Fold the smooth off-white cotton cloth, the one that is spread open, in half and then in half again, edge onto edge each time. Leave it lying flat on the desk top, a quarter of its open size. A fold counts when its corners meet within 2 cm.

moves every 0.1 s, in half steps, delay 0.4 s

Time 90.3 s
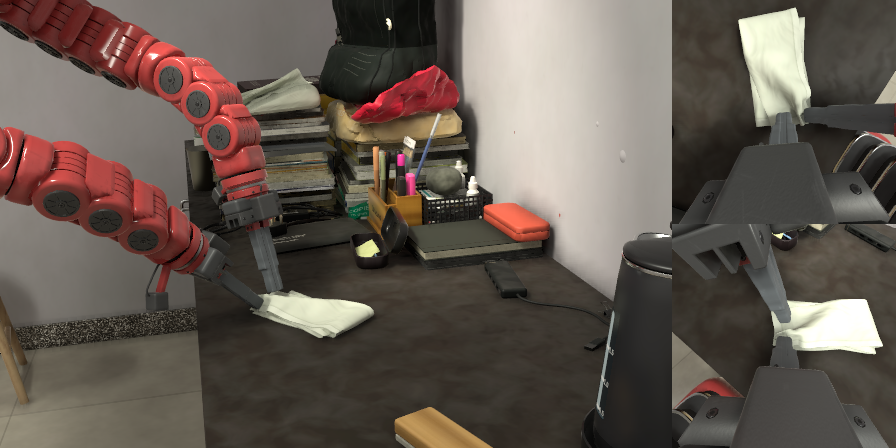C517 R466616541552571549569500427000e391544488 L473614547522595478429500430000e418526582

R498498501
R498500501
R498502501
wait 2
R498500501
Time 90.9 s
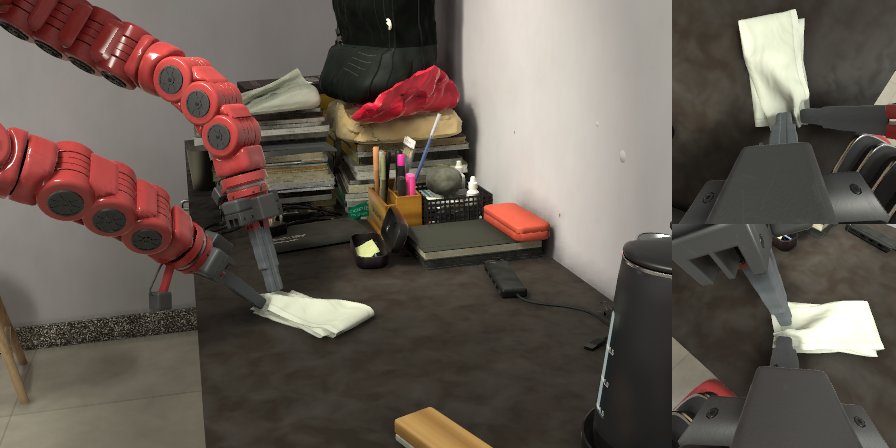C517 R467616542552571548569500427000e392544489 L473614547522595478429500430000e418526582

hold
R498502501
hold
hold
hold
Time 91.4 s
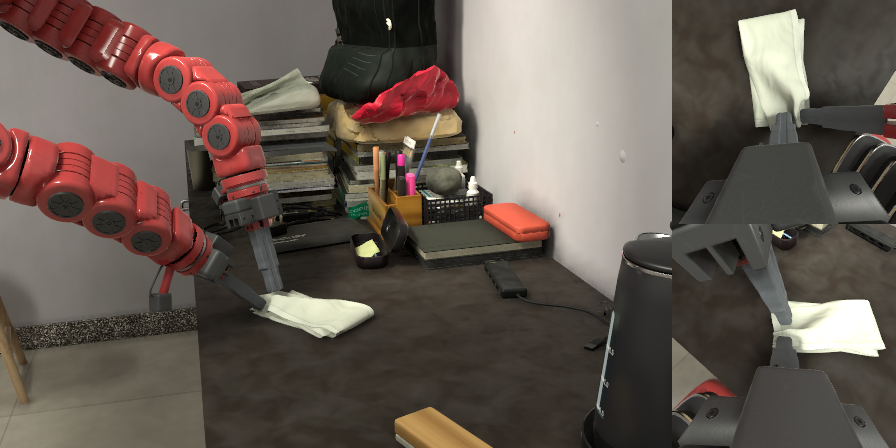C517 R467617542552571548569500427000e392544489 L473614547522595478429500430000e418526582

L499508503
L499516503
R498502501 L497522503
L495520504
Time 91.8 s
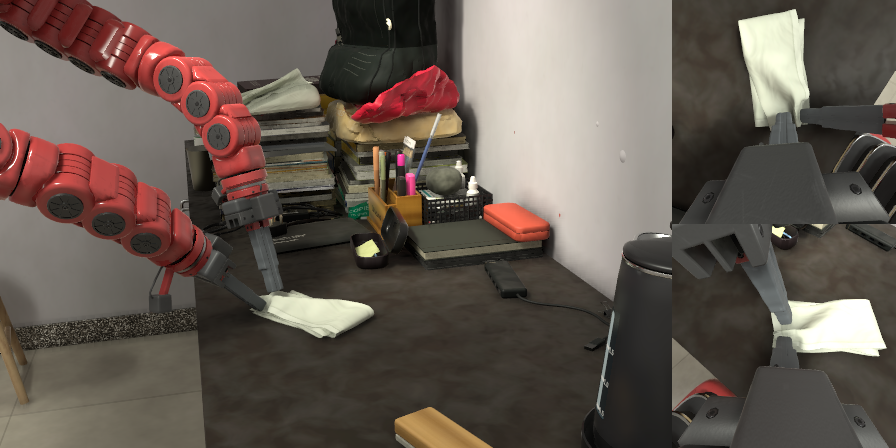C517 R467617542552571549569500427000e392544489 L473614547522595478429500430000e418526582

hold
hold
hold
hold
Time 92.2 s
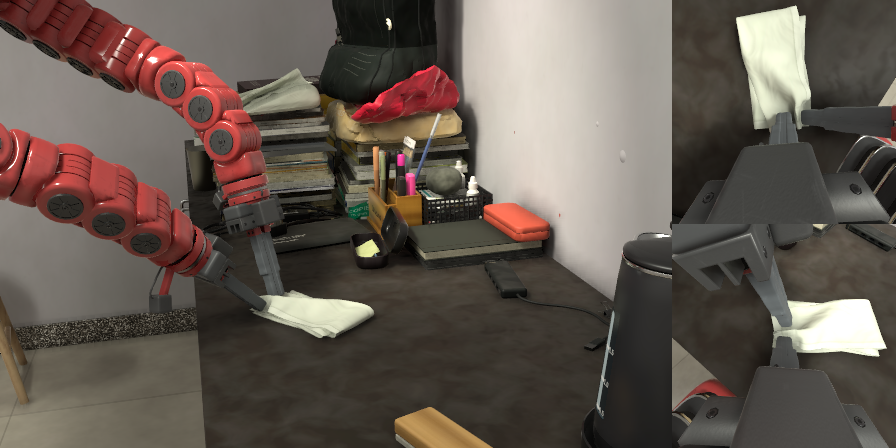C517 R467617542552570549568500427000e392544489 L473616547522595478428500430000e418527580

L498500501
hold
hold
hold
L498500501
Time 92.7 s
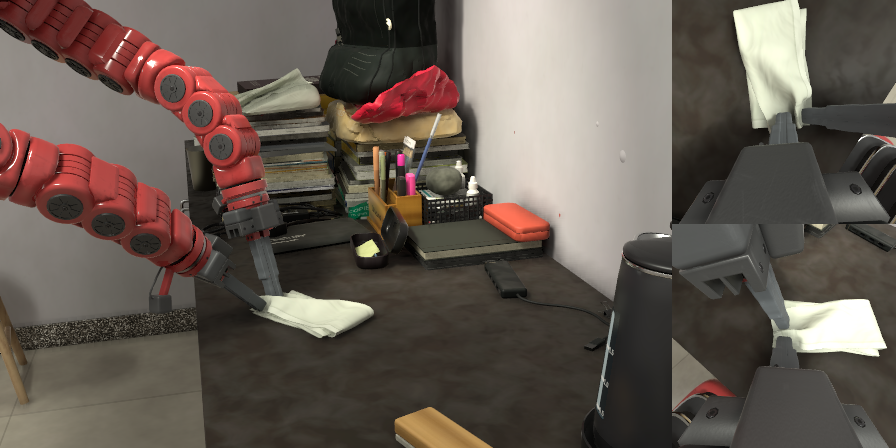C517 R467617542552570549568500427000e392545489 L472618547522595478429500430000e417527579

hold
L501500504
L504500507
L507500510
L510500512
L512500511
L512500511
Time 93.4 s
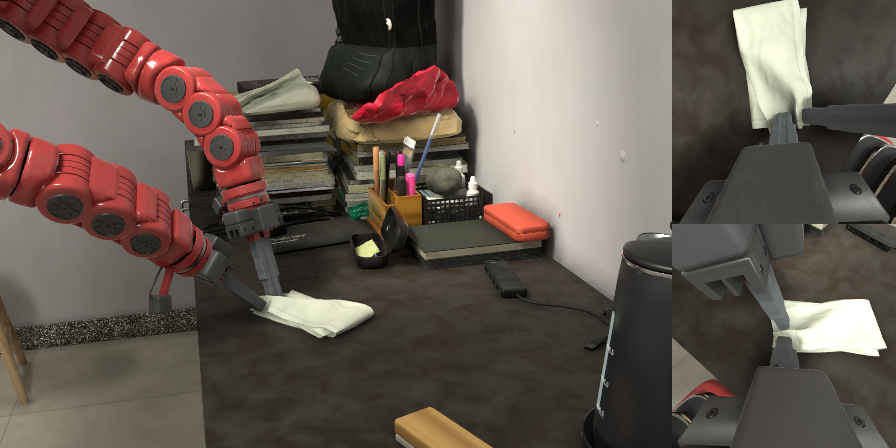C517 R467617542552570549568500427000e392545489 L473618547522595478429500430000e418528579

L509500510
L505500509
L502500508
hold
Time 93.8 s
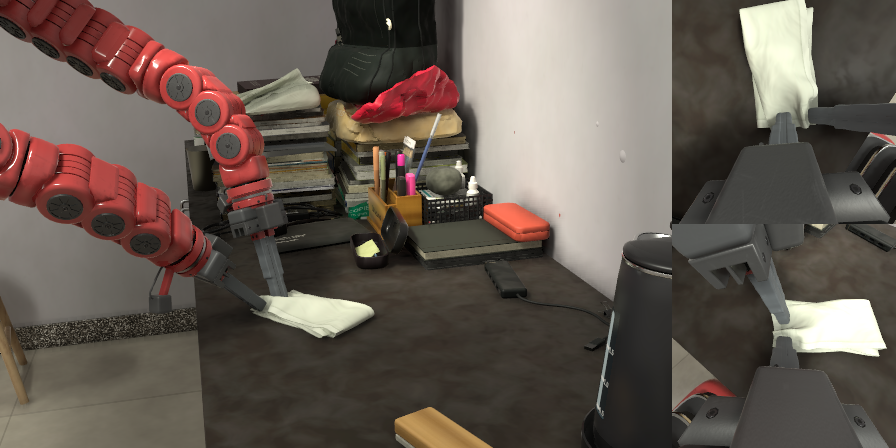C517 R467617542552570549568500427000e392545489 L474618549522595478428500430000e419527578

hold
hold
hold
L498498501494500495500
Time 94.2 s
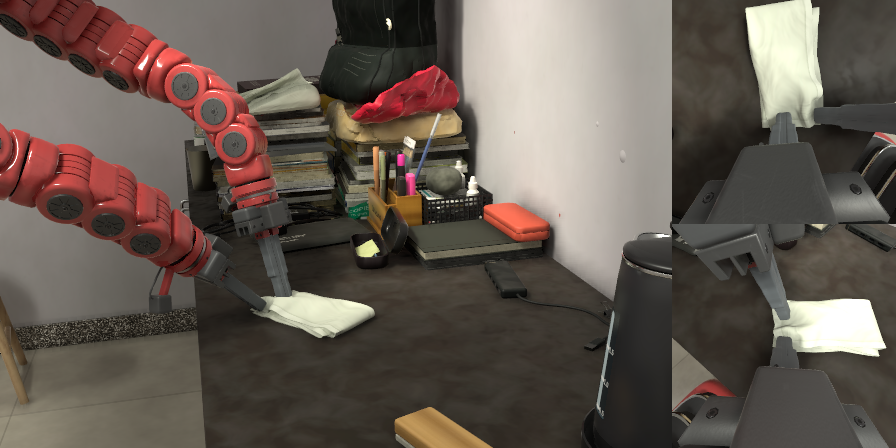C517 R467617542552570549568500427000e392545489 L476618550522595478429500430000e420527578

L498498501488500489500
L498500501481500481500
L496498501476500476500
L496498501472500471500
L496496501470500472500
L496496501470500472500
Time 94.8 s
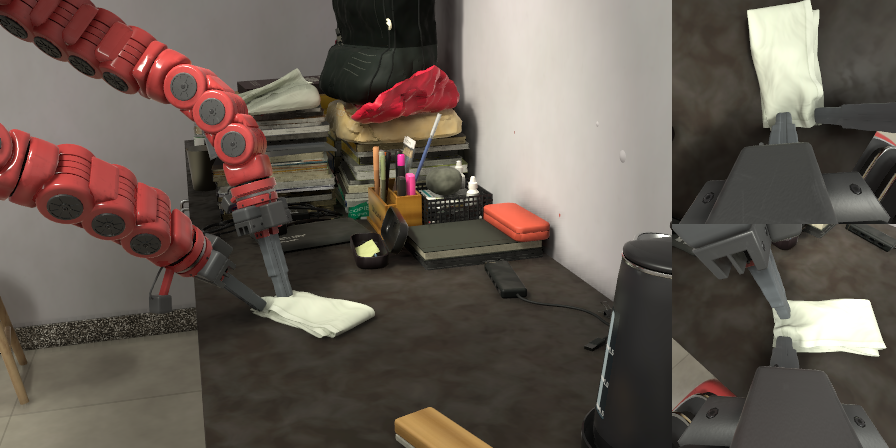C517 R467617542552570549569500427000e392545489 L476618550524594476429500430000e419528581

L497496503473500473500
L498496501478500477500
L500494500484498482500
L500496500490500488500
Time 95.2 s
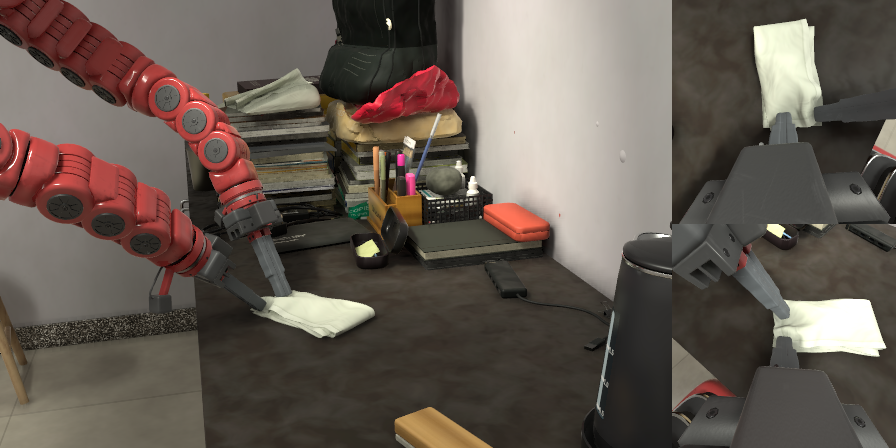C517 R467617542552570549568500427000e392545489 L476618550537585462428500430000e410534593

hold
hold
hold
hold
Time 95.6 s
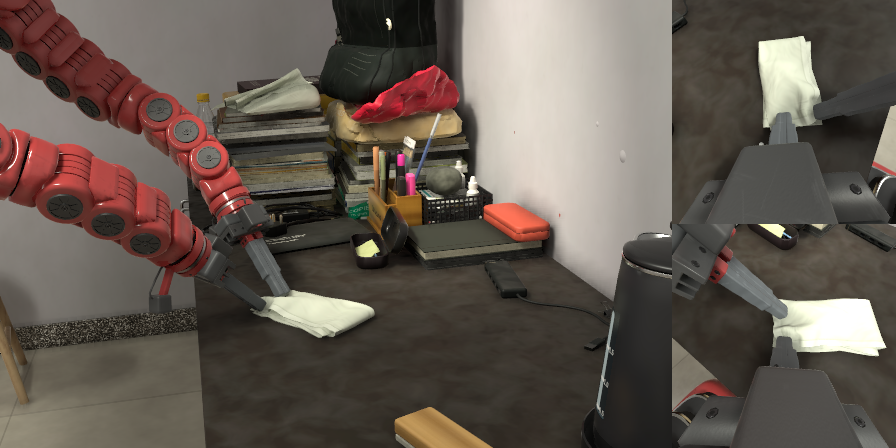C517 R467617542552570549568500427000e393545489 L475617551548573451429500430000e402541597

L498494501505498509500
L500488500509496516514
L503482501513494521500
L506484505513492521528
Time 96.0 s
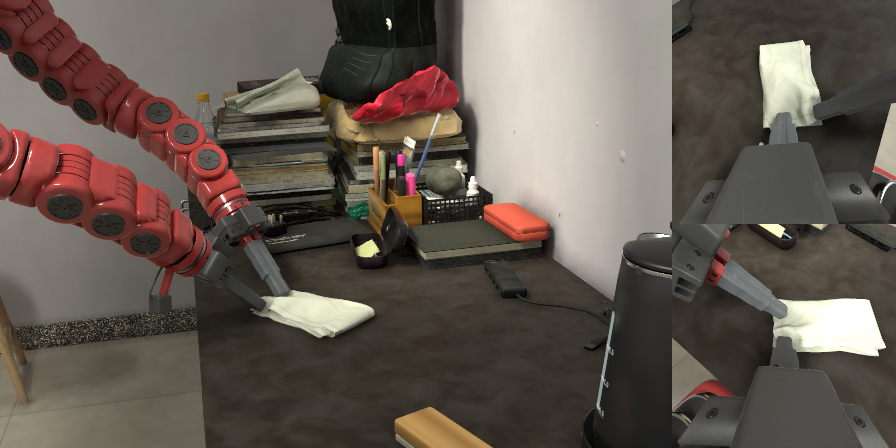C517 R467617542552570549568500427000e392545489 L475617551549571450428500430000e401542597

L509488508513492521500
L509492508510494520500
L506494506510494518500
L506494506509496514500
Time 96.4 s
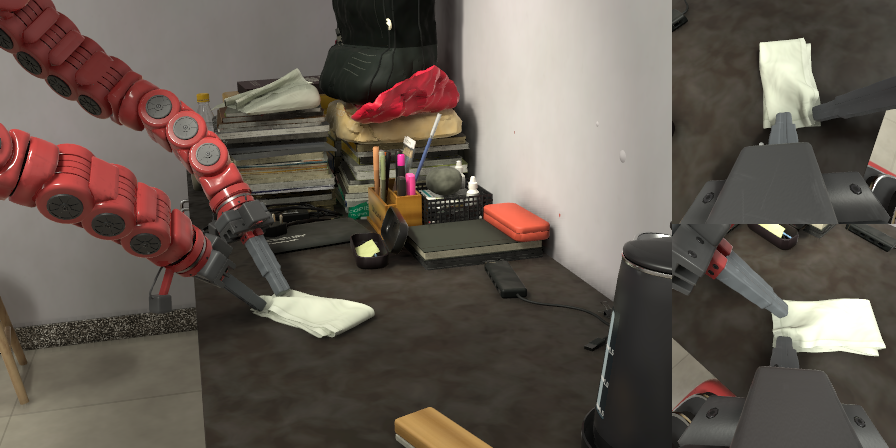C517 R467617542552570549568500427000e392545489 L475616551545576453430498429005e404538598

hold
L501498502
hold
hold
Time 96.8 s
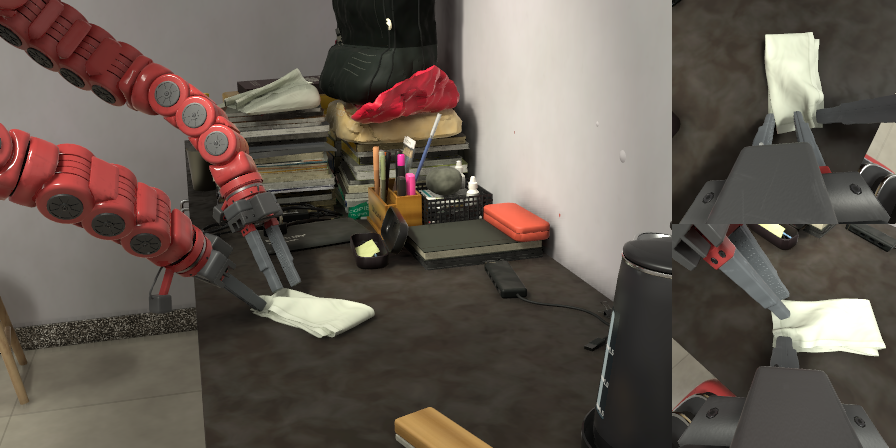C517 R467617542552570549568500427000e392545489 L477614552537584460433495426028e410533595

L498498501
L498500501
L498506501
L498514501
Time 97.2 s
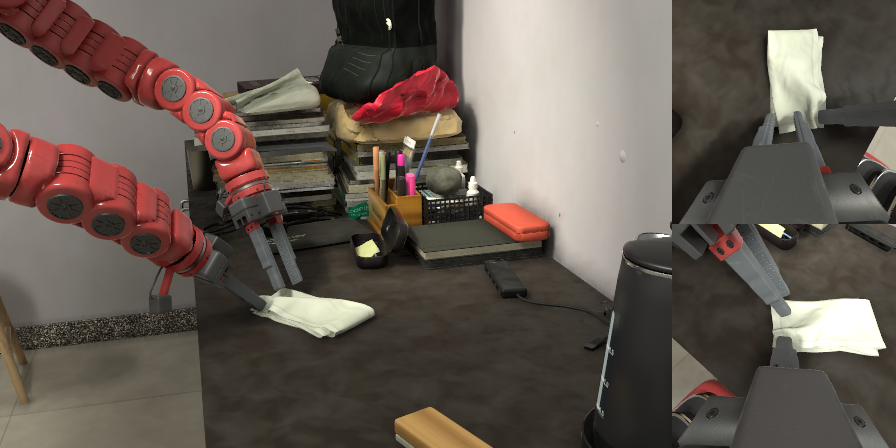C517 R467617542552570549568500427000e392545489 L478614552534586463434494425028e413532594

L498518501
L497516499
hold
hold
hold
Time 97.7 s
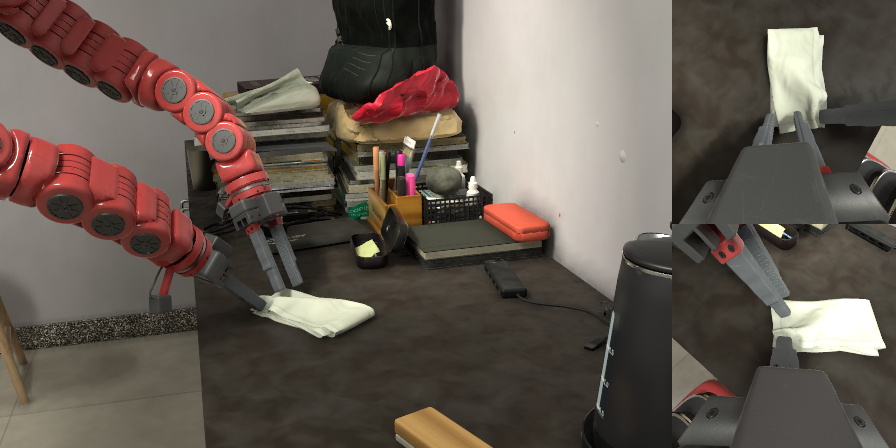C517 R467617542552570549568500427000e392545489 L477615552534586463434494425028e413532593

hold
hold
L498500501
hold
hold
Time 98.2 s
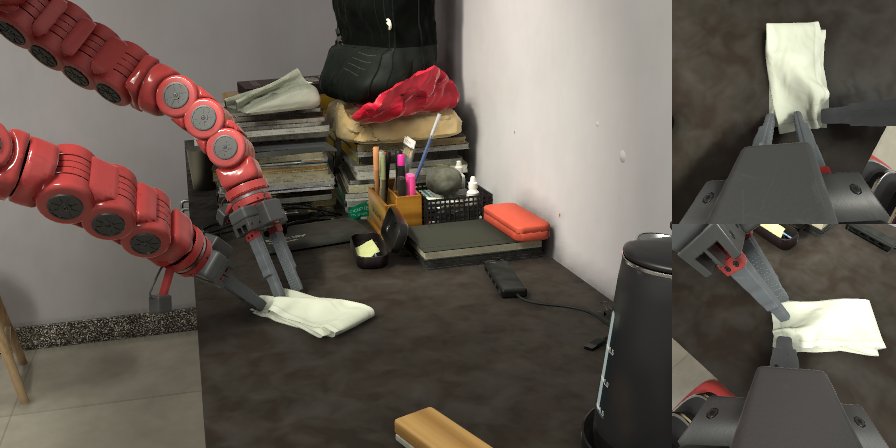C517 R467617542552570549568500427000e392545489 L477618552534586463434494425028e413533592

L501498502
L501498504500500500494
L504500505
L504500505500500500493
L504500505
L504498505502500499496
L504500505
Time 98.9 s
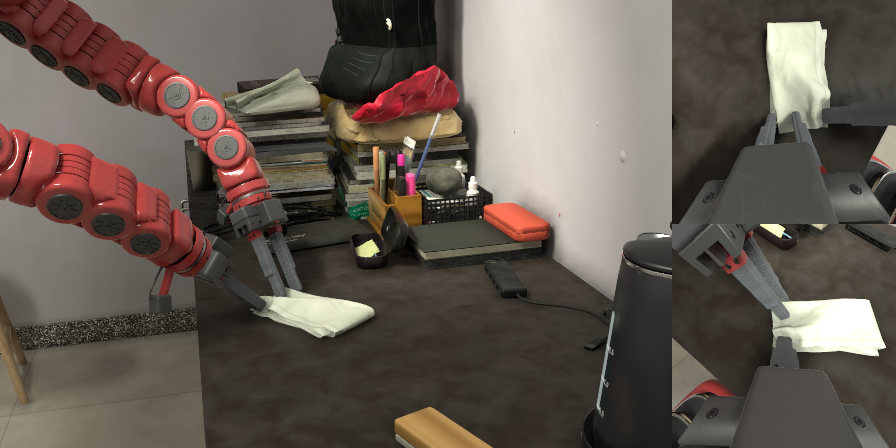C517 R467617542552570549568500427000e392545489 L478618553534586463434494425022e413533591

L504500505
L504500507500500500500
L502500508500500500494
L502500508500500500494
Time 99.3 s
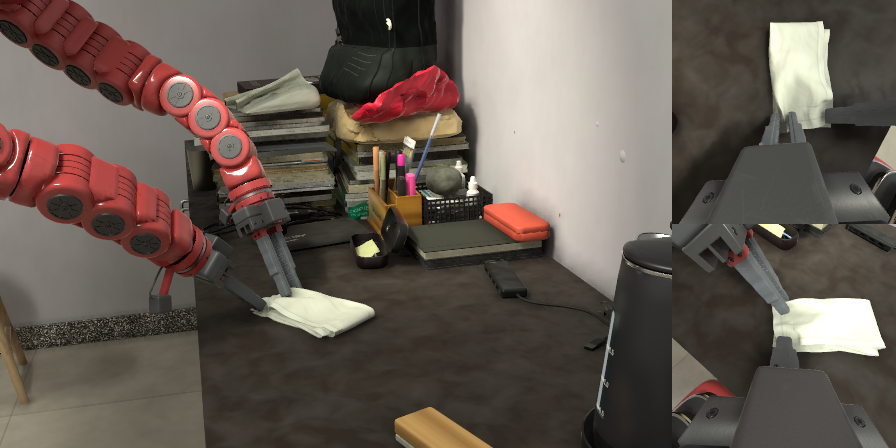C517 R467617542552570549568500427000e392545489 L478618553534586463434494425013e414533591

R498502501
hold
hold
hold
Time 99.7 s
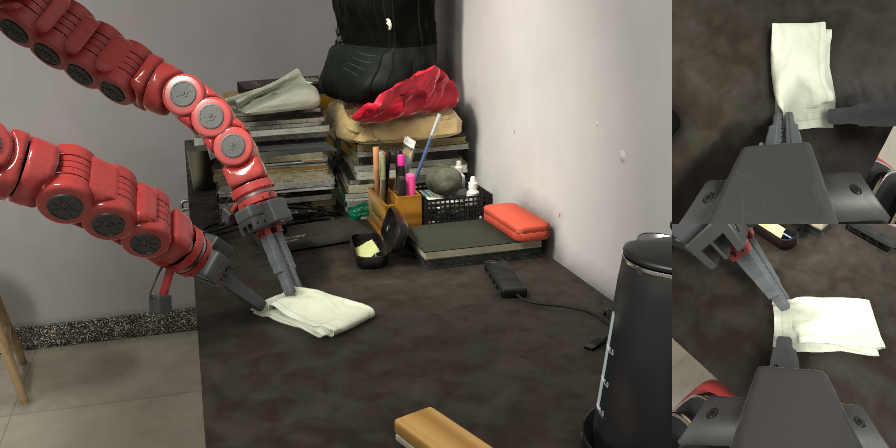C517 R467617542552570549568500427000e392545489 L479618554534586463434494425004e414533591

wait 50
L499500503
L498500501
L496498501
L496496499
L495490497502500499495
L494486495
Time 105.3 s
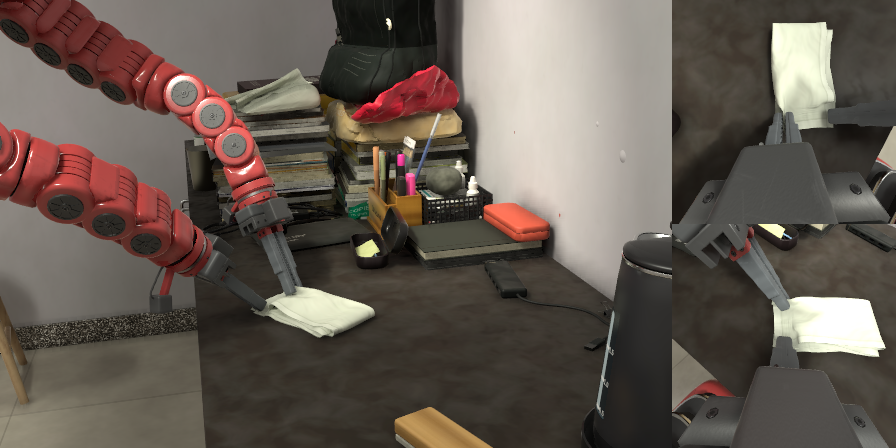C517 R467617542552570549569500427000e393545490 L479618554534586463434494425004e415533591

L494480494
L493480492
L494486494
hold
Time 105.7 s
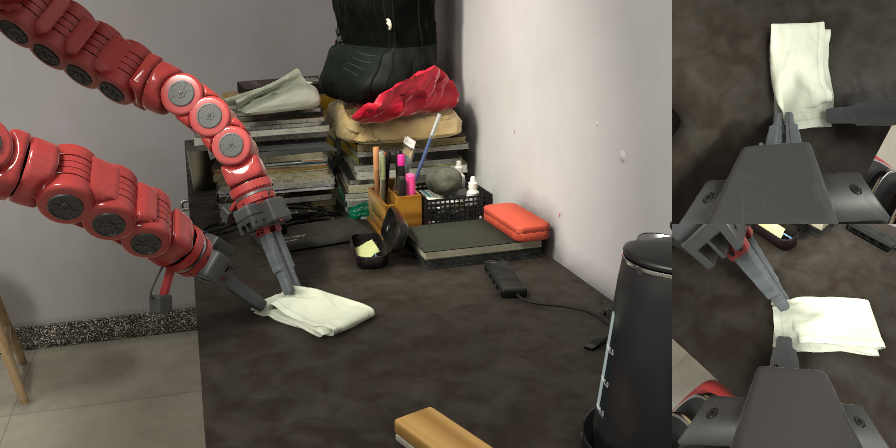C517 R467617542552570549569500427000e393545489 L479617554534587463434494425004e414533591

hold
L497498499
hold
hold
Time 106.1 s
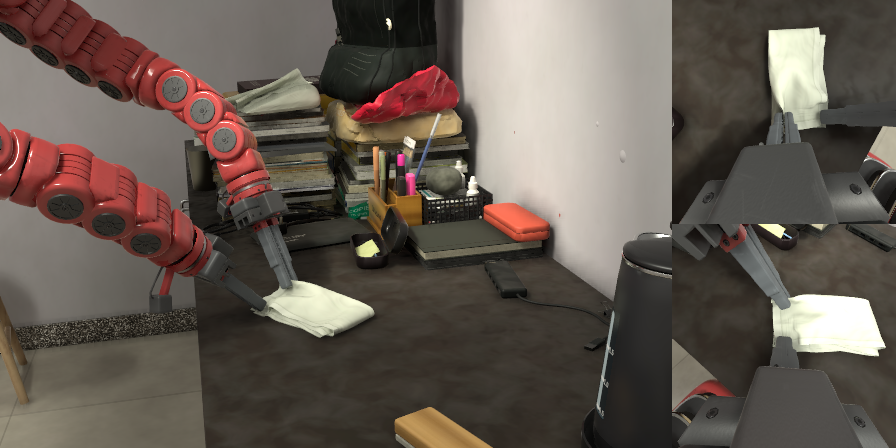C517 R467617542552570549569500427000e393545489 L478614553534587464434495425003e413532593

hold
L499486496498496501500
L497474490496492501500
L497462482495488504500
L495456476493486504500
L494456466493484504500
L491462459493484504500
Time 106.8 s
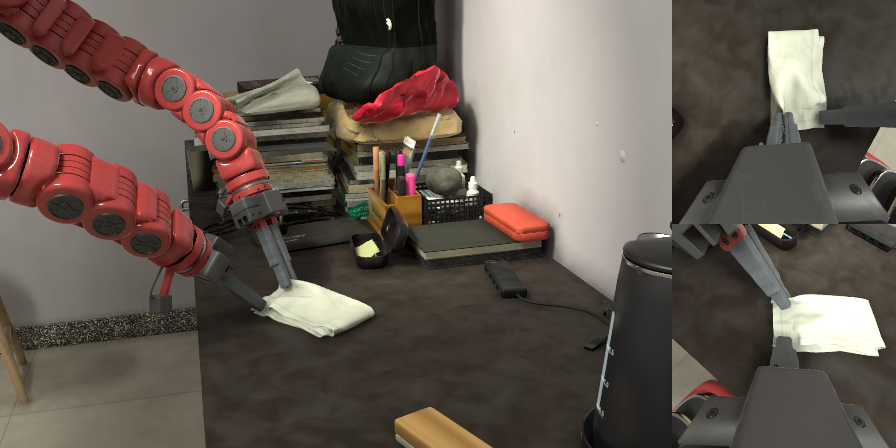C517 R467617542552570549569500427000e393545489 L478613552534587464435494424003e413532594

L490472461493484504500
L491478465493488504500
L495488478
L497494490498496501500
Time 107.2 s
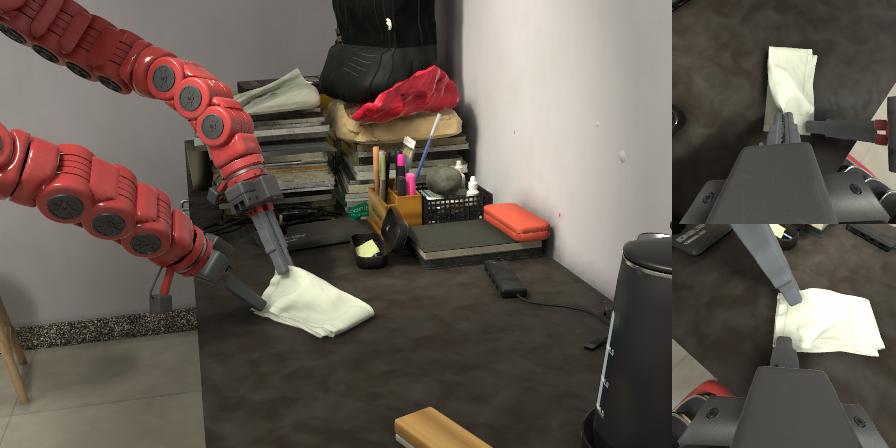C517 R467617542552570549569500427000e393545489 L477606548536586464442490419003e412529596

hold
hold
hold
R495500497
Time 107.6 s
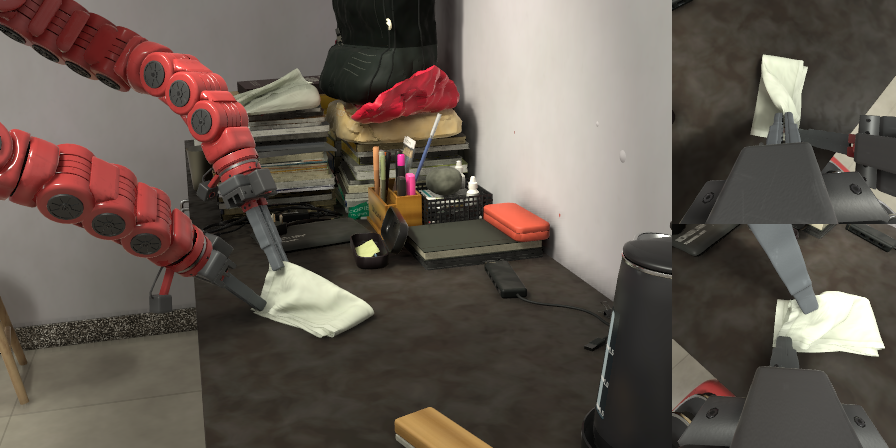C517 R467617542552570549569500427000e393545489 L476603542536586463447486416003e412528594

R492496494498498501500
R486492490
R481484485498500501520 L498496501498500501500
R473480479 L499492498495500504500
R469478476500500500540 L503486495488500508500
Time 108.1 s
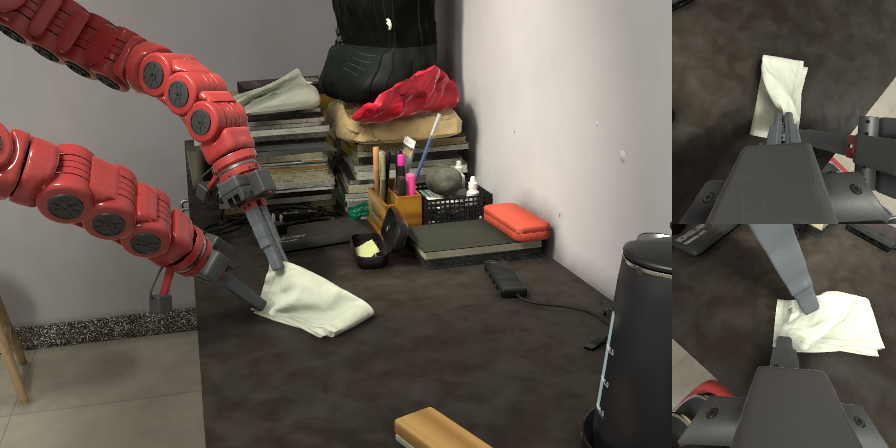C517 R467617542552570549569500427000e392545489 L476603542536586463448486416003e412528594

R468480477 L506478492482500510500
R471482475502498499531 L507474489479500513500
R477486480 L507474489479500513500
R481488485 L505476490481500512500
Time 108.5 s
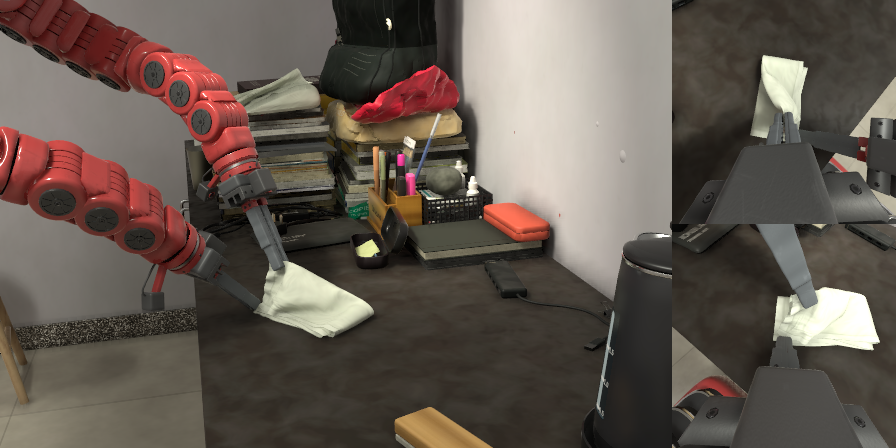C517 R464616539551571548569499427005e389543487 L476603542536586463448485416003e412528594

R485492492 L502484493485500507500
R492494496500500500500
hold
hold
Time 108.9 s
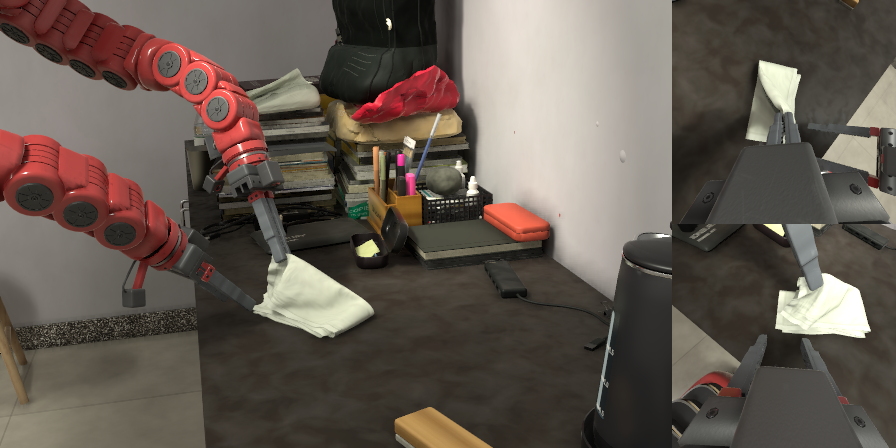C517 R460613536551571548569500428050e385541482 L477600541531584455449474418003e415527595

R498498501
hold
hold
L496498495495494504500
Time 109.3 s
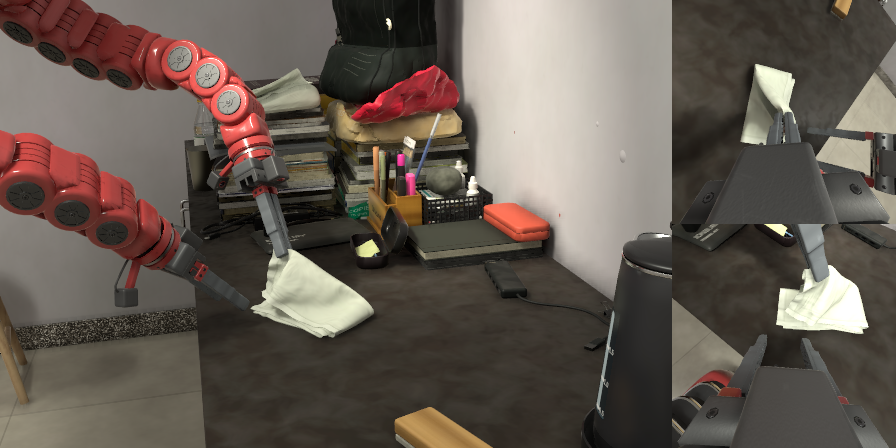C517 R458612534551571549569500428050e383540480 L478598540527581448451466420003e416528595

L495500489490488509500
L493502483484482516500
L492504480480478517500
L489506478479476519500
L489506478479476519500
L490506482480478517500
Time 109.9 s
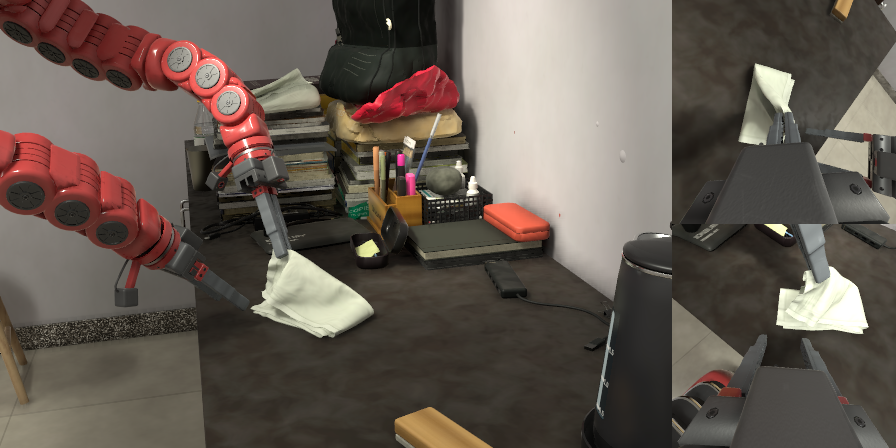C517 R458612534551571549569500428050e383540480 L478598539527581447454463420003e415528595

L491506484483482514500
hold
L497500497495494504500
hold
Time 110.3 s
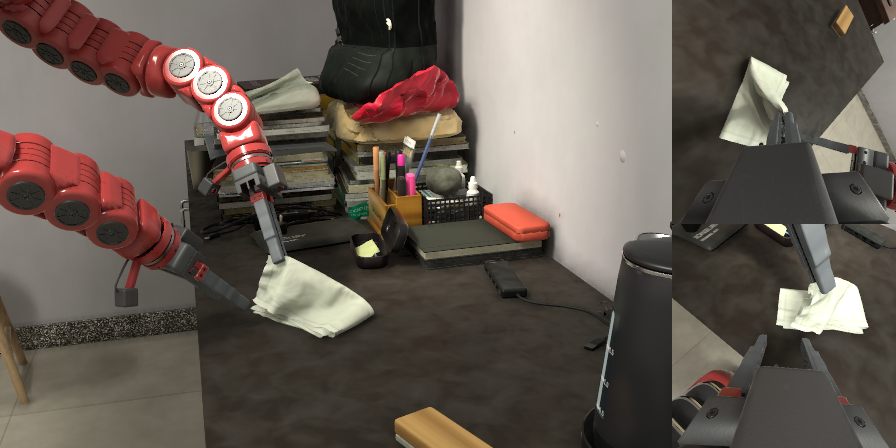C517 R458612534551571549569500428050e383540480 L476599535526577442470449420003e415530594

hold
L497500505
L497504509
L495508516
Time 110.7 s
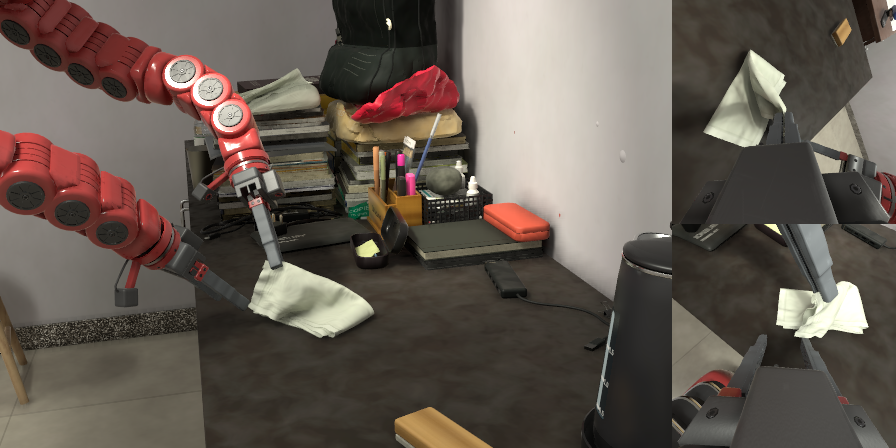C517 R458612534551571549569500428050e383540480 L475600533526574438480442421003e414532593

L493510519
L493510519
L495508516
L495504510
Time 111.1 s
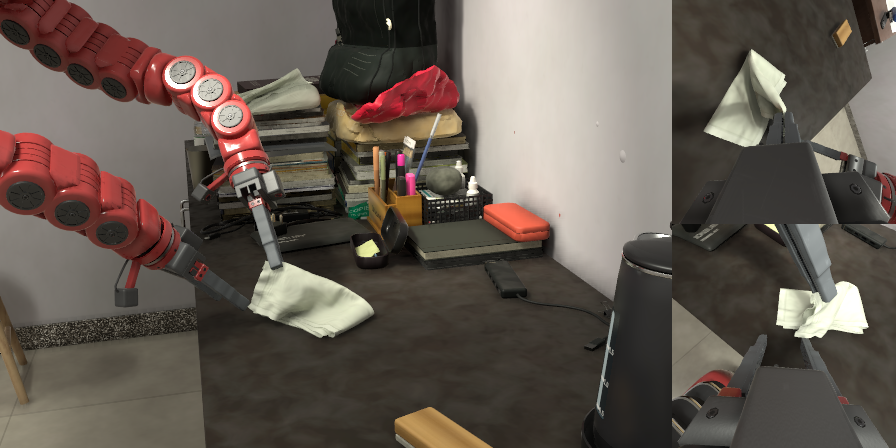C517 R458612534551571549569500428050e383540480 L475600534526574438480441422003e414532594

L497500505
hold
hold
L498498501
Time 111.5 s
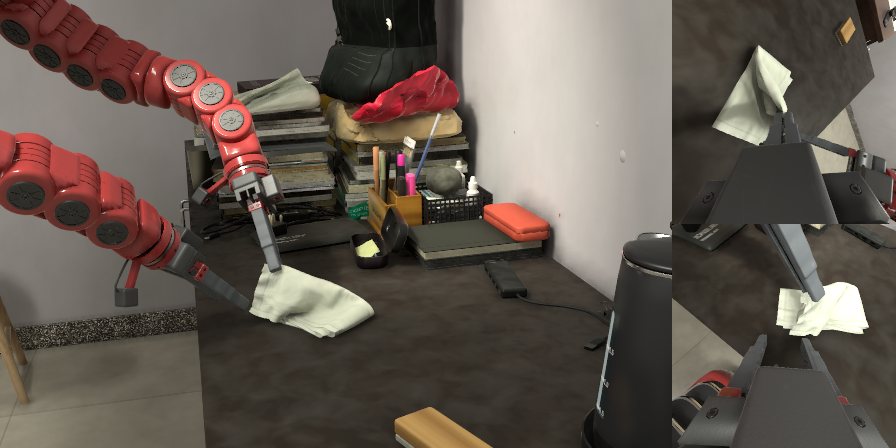C517 R458612534551571549569500428050e383540480 L475603537526574438480441422003e413533595

L499500503500502500500
L498504507502506499500
L497508511501510497500
L497514518503514497500
L496518520503516497500
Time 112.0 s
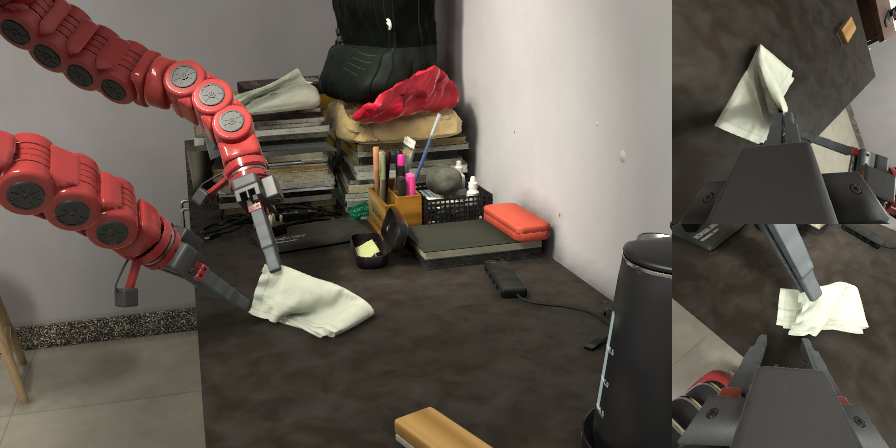C517 R458612534551571549569500428050e383540480 L474603538526574438480441422003e413533596

L498518521503518497500
L500516521503518495500
L500516521503518497500
L501518523503518497500
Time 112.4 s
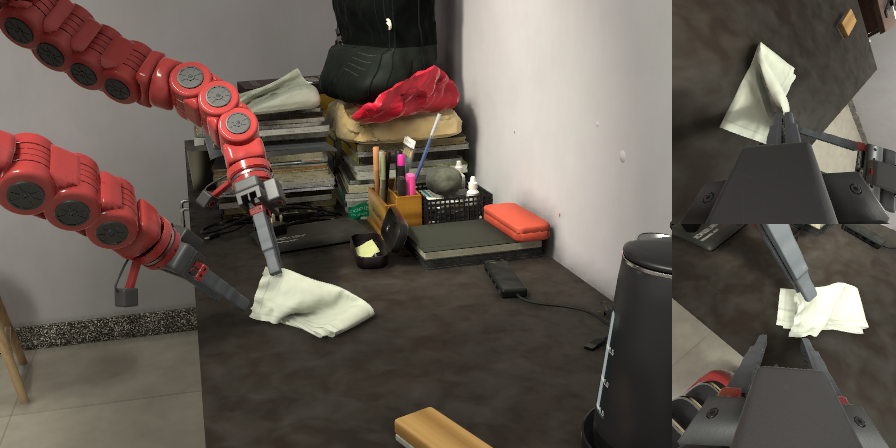C517 R458612534551571549569500428050e383540480 L474605540523574437474442422003e414533595

L503516522503518497500e549472483
L501516523503518497500
L502516520503516497500
L500512515503516497500
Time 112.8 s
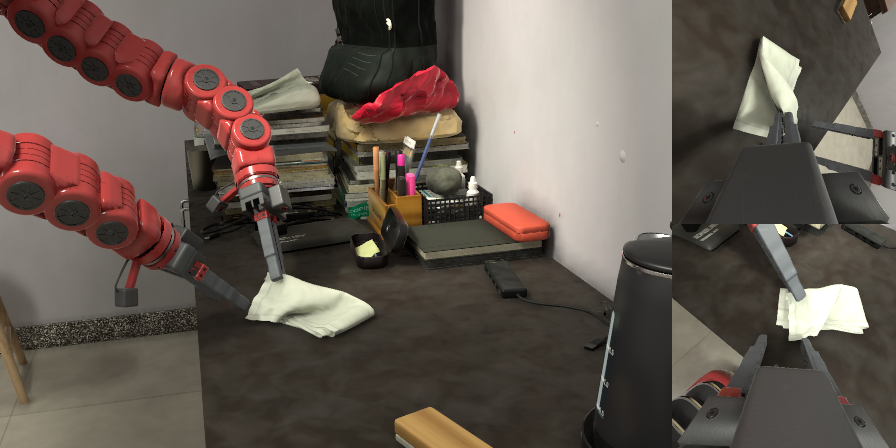C517 R458612534551571549569500428050e383540480 L475609543518575436465444425003e419532594

hold
L497498505
hold
hold
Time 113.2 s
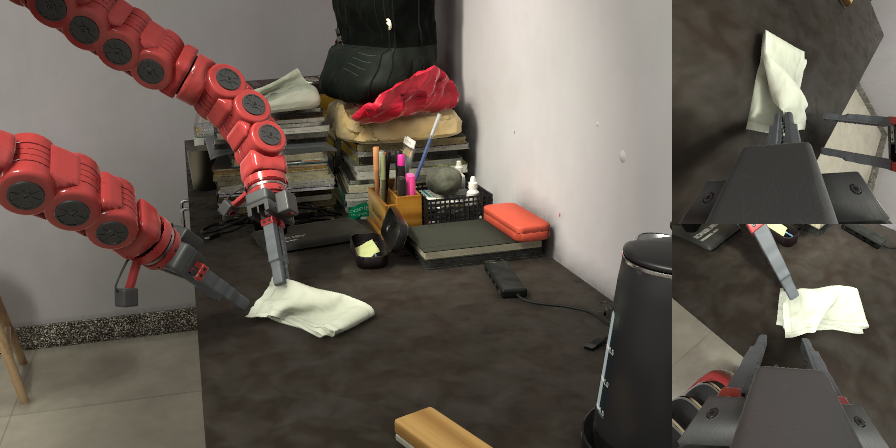C517 R458612534551571549569500428050e383540480 L476612547514575435456446428003e427528592

L498496501
hold
hold
L497500503501502491500
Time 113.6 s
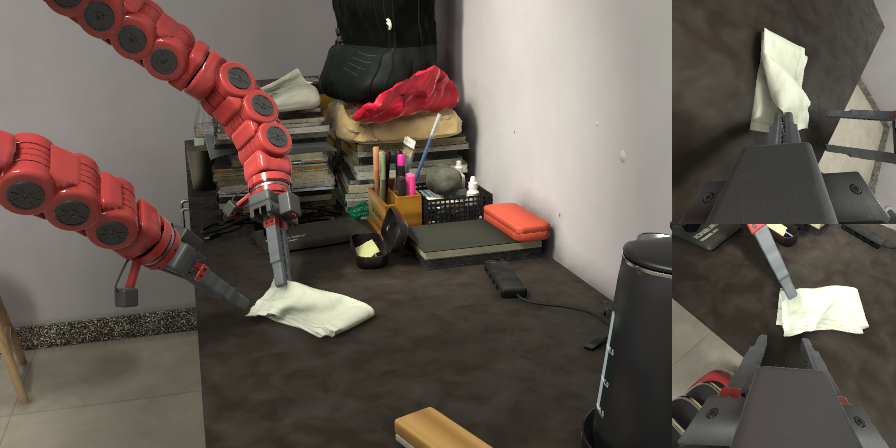C517 R458612534551571549569500428050e383540480 L476613548511576436453447429003e432525591

L497500505504502480500e445532505
L496502508505504469500
L498498507506504460500
L498498507505504456500
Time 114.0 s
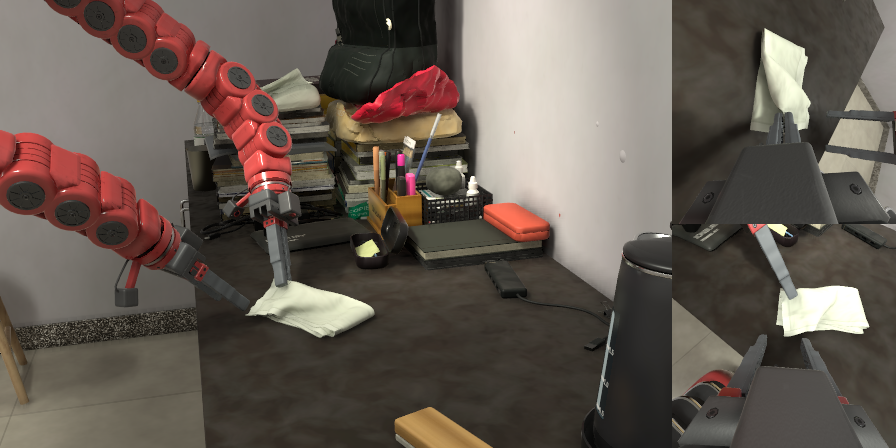C517 R458612534551571549569500428050e383540480 L476613548512576436453447429003e432525591

L497498505505504456500
L495500506503504461500
L498500507503502468500
R498498501 L499498504502502479500
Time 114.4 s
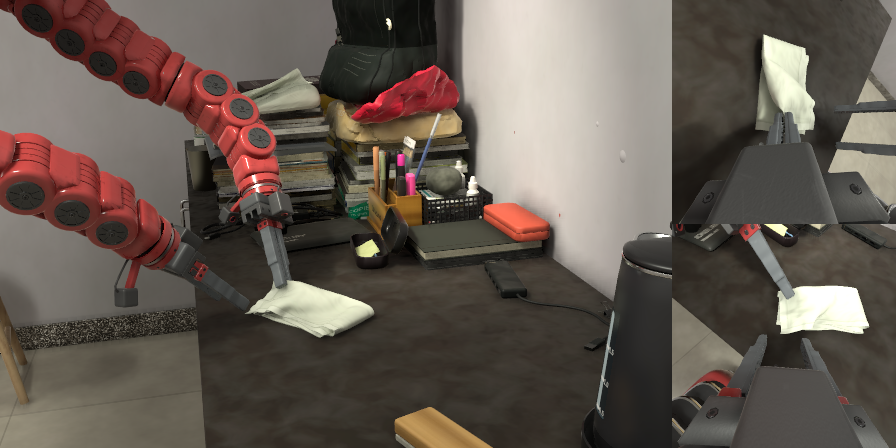C517 R458612534551571549569500428050e383540480 L476613549521575438445457429003e421532594

hold
hold
hold
L498498501
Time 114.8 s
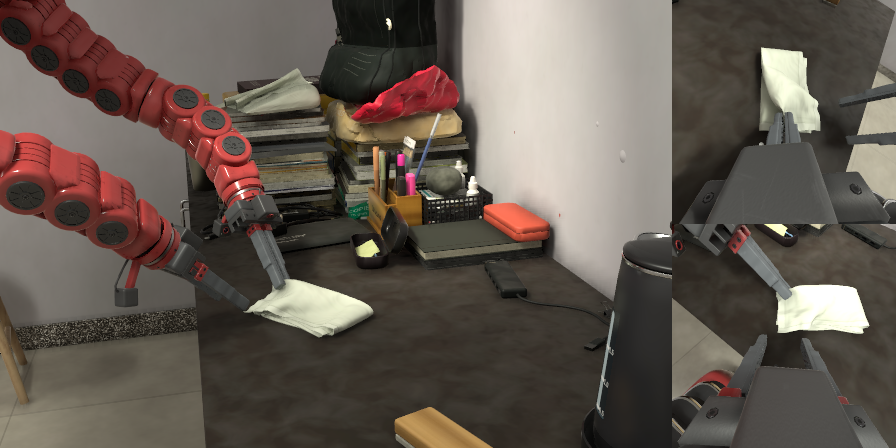C517 R458612534551571549569500428050e383540480 L476613550538570439434474430003e409539599

R498498501500500500460
R499498503500500500460 L497498499
R501500504500502500460 L497500497500498500500
R502502506500502500468 L496500493
R500504508 L493500492
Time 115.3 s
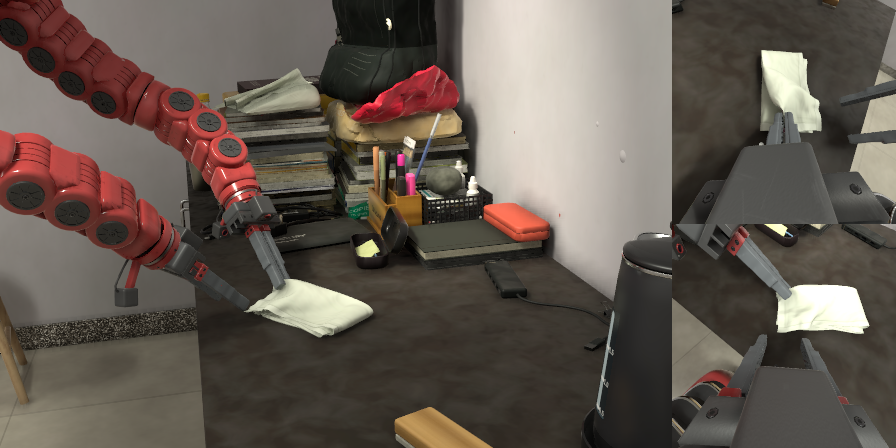C517 R458612534551571549569500428050e383540480 L476613550539569439433476430003e407540599

R500504513 L493500490
R500504515 L492500488
R502502512 L494500487
R500502508 L495498489
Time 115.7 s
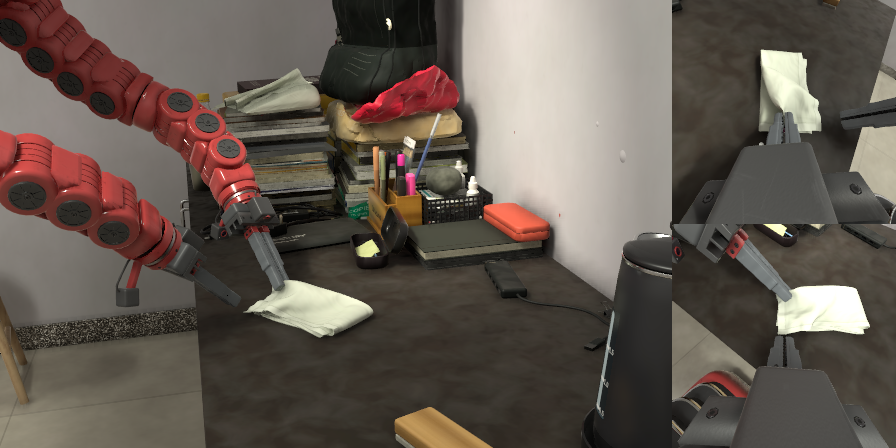C517 R458612535551571548569500427000e383541481 L475614549540569439433476429003e406540599

R500500506
R499500504
hold
hold
